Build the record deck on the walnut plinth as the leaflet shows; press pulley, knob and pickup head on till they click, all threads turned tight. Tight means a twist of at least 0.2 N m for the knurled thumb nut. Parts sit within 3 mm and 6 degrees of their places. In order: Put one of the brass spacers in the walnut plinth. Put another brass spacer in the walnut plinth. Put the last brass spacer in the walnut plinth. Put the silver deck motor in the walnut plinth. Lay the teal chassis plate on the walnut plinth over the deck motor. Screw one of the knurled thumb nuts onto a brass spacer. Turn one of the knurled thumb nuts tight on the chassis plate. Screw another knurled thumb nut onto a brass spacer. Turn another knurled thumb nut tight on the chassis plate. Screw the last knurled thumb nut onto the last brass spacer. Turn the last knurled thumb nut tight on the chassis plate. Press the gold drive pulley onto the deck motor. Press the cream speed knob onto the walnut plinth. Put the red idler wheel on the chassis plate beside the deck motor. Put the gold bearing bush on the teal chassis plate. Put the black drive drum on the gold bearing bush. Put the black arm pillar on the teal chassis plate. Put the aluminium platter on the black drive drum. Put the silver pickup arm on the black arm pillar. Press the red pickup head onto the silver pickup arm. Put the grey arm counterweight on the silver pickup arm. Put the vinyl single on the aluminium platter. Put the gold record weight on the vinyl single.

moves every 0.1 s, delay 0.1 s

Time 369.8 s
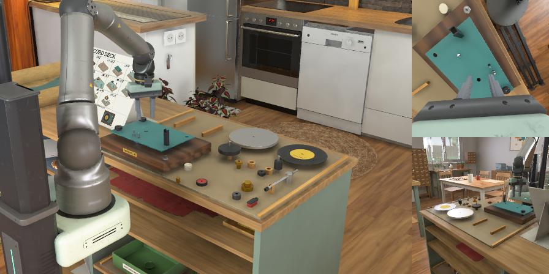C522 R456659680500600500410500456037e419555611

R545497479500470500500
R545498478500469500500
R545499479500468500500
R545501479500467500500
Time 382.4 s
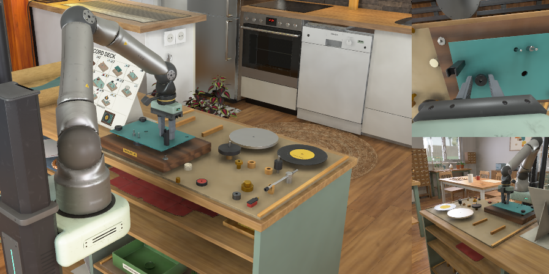C522 R470675675500600500424500565036e412567625

R499500500499487500500
R500500499499464500500
R501500499500449500500
R500500500500445501500
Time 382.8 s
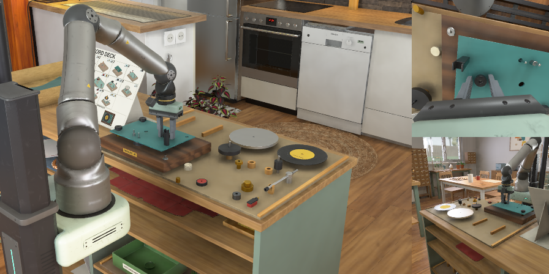C522 R470675675500600500403500523036e417564623

R499500500500445501500
R500500500500445500500
R500500500500445500500
R500500501500445500500
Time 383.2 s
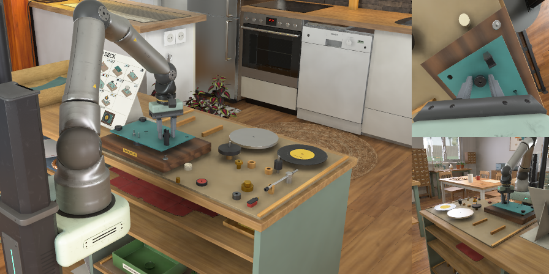C522 R470675675500600500419500442036e425561619

R501500500500445500500
R500500500500445500500
R500500500500445500500
R500500500500445501500
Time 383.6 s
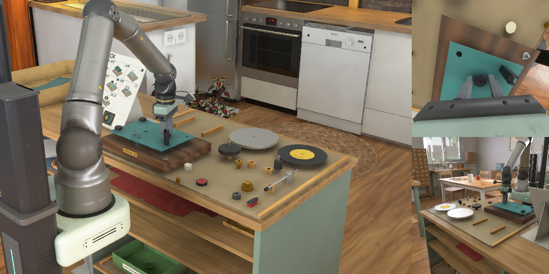C522 R470675675501600500480500402036e430559617

R500500500500445501500
R500500500500446500500
R500500500500445500500e511499495
R500500500500445500500
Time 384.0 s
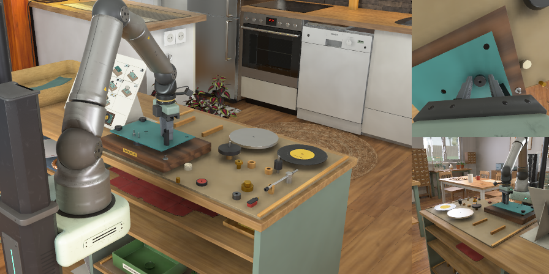C522 R470675675500600500561500421036e438558614

R500500500500445500500
R500499500500445500500
R500500500500445500500
R500500500500445500500
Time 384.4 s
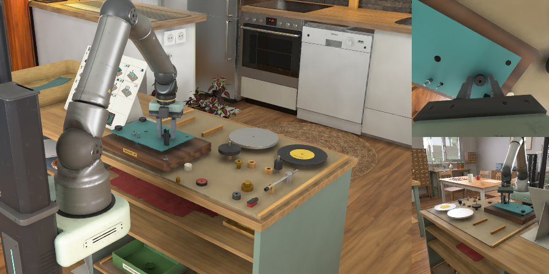C522 R470675675500600500600500505036e445558610

R500500500500445500500
R500500500500445500500
R500500500500445500500
R500500500500445500500
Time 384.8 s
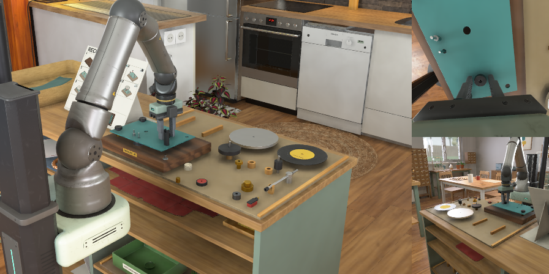C522 R470675675500600500561500579036e452558608

R500500500500446500500
R500501500500445500500
R500500500500445500500
R500500500500445500500
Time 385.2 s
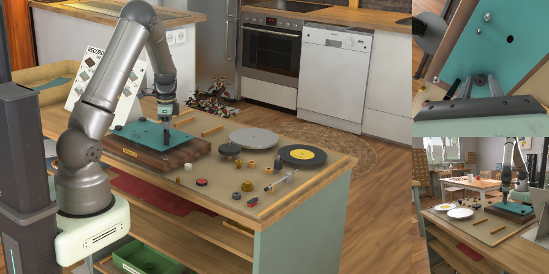C522 R470675675500600500481500598036e460560605

R500500500500445500500
R500500500500445500500
R500500500500445501500
R500501500500445501500
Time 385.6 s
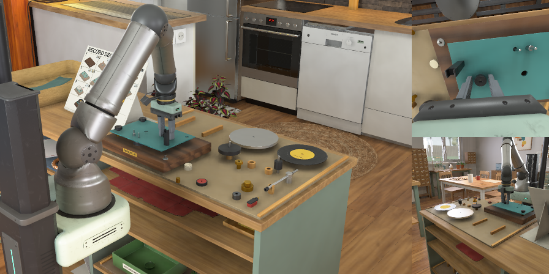C522 R470675675500600500413500549036e468563602

R500500500500458500500
R500500500500481500500
R500500500500496500500
hold
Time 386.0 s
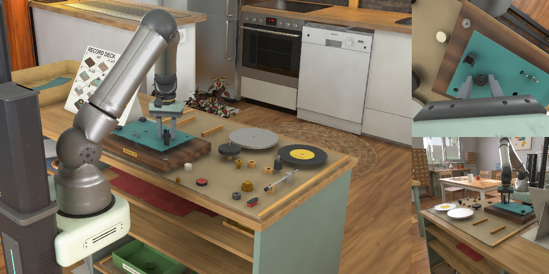C522 R470675675500600500401500513036e472565601

hold
R500500500500500500480
hold
hold
hold
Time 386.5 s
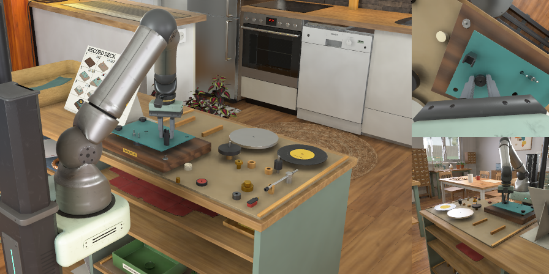C522 R470675675500600500401500513026e471565601

R500500500500513500500
R500500500500536500500
R500500500500551500500
R500500500500555500500
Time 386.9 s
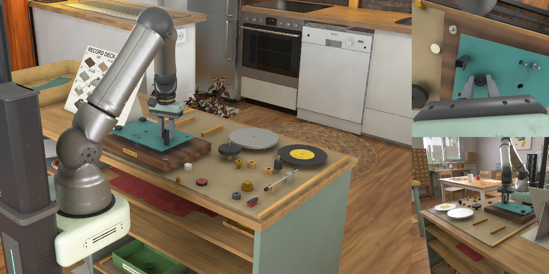C522 R470675675500600500418500557026e467563602

R500500500500555500500
R500500499500555500500
R500500499500555500500
R501500499500555500500
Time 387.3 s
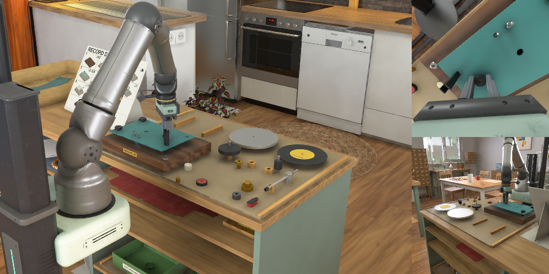C522 R470675675500600500478500598026e461560604

R501500499500555500500
R501500499500555500500
R500500499499555500500
R501500499499555500500
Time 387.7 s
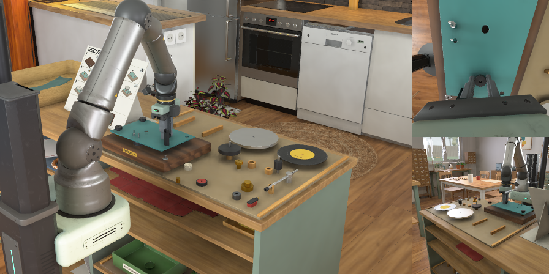C522 R470675675500600500568500573026e452558608

R501500499500555500500
R501500499499555500500
R501500499499555500500
R500500500500555500500
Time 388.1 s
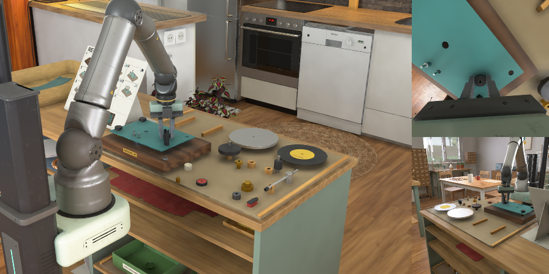C522 R470675675500600500600500497026e446558610

R501500500500555500500
R501500500499555500500
R501500499500555500500
R501500500500555499500
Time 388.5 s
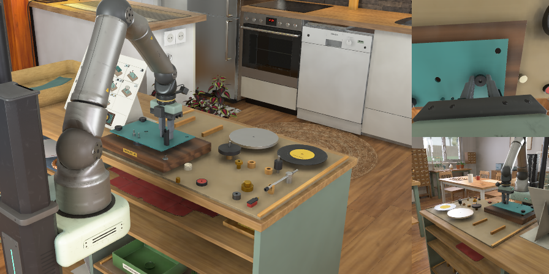C522 R470675675500600500563500422026e439558613

R501499499500556500500
R501499499500556500500
R501499499500555500500
R501499499500555500500
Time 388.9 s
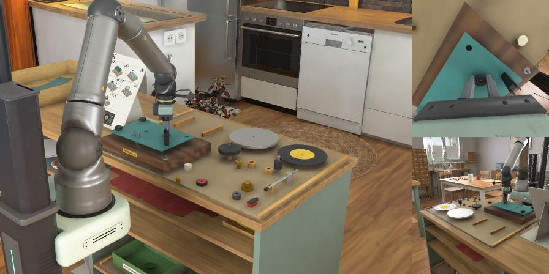C522 R470675675500600500482500402026e433559616

R501499499499555500500
R501499499499555500500
R501499499499555499500
R501499499499555499500
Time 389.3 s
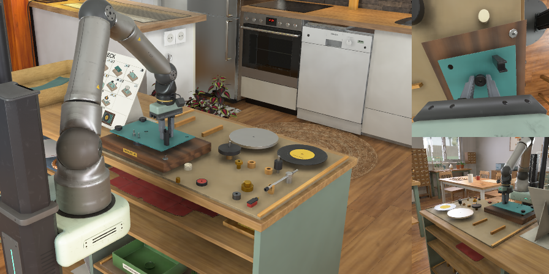C522 R470675675500600500414500449025e425561619

R501499499500555500500
R501499499500555500500e480508510
R501499499500555500500
R501499499499555500500
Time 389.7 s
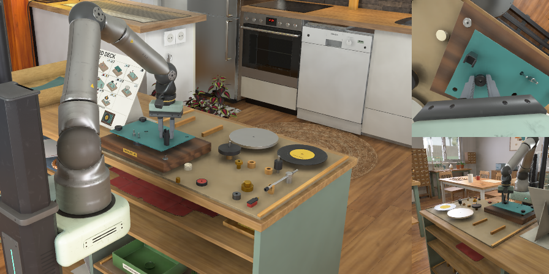C522 R470675675499600500402499521025e419563622

R501499499499542500500e481511509
R501499499500520499500
hold
hold
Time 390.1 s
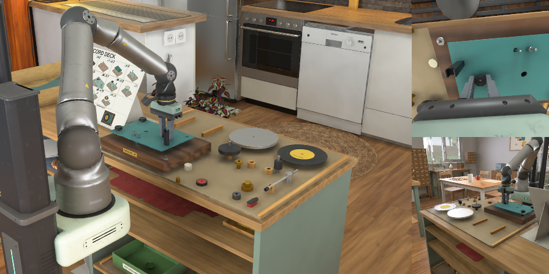C522 R470675675500600501424499566025e412567626

R501499499499499500511
hold
hold
hold
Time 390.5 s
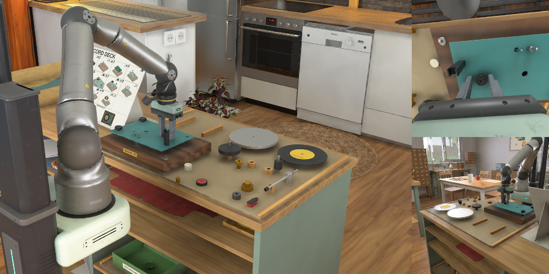C522 R470675675500600500424500565036e412567626

R499500500500496500500
R499500500500476500500
R500501500500455500500
R501500500500447500500
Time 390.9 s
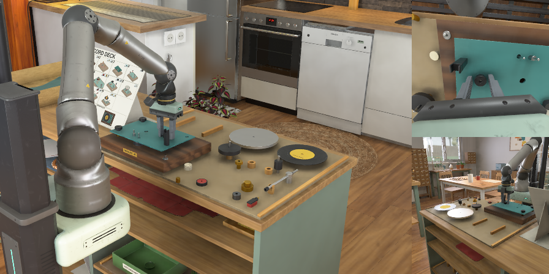C522 R470675675500600500406500534036e416565624

R500500500500445500500
R500500500500445500500
R500500500500445500500
R500499500500445500500
